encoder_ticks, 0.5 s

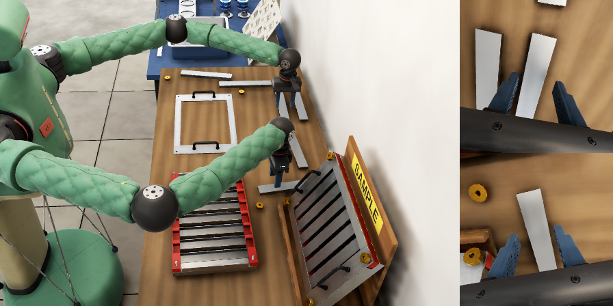R joints 94 28 -96 79 93 -86 39, 921 -106 59, 0 0 -100, -20 98 0, 48. L joints 92 37 -94 66 -88 88 -59, 993 337 59, 0 0 -100, -100 -5 0, 48. Torso joints 579. Base. Camera 746 -1233 1154, 1 75 -66, 100 0 2
3113,2372,957,2950,3109,1067,2493,48,3097,2472,978,2796,1052,3044,1380,48,579,0,0,2048

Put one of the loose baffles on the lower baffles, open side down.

3091,2362,945,2932,3096,1092,2486,48,3096,2472,977,2795,1051,3043,1380,48,581,0,0,2048
